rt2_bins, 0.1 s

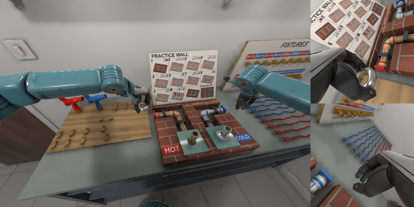R 539 -446 123, 0 0 -100, 28 -96 0, 11, tips 16 34 124, 24 60 125, 7 60 125. L 520 62 147, 0 -1 -100, -85 52 -1, 51, tips 15 -13 125, 24 -79 126, 6 -79 126. Base. Head 0 43. Camera 156 0 506, 73 0 -68, 0 -100 0

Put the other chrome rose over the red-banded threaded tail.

0 128 128 128 128 128 128 225 128 128 128 128 128 128 128 128 128 118 111 128 128 128 132 158 128 128 128 128 128 128 128 128 128 128 128 128 128 128
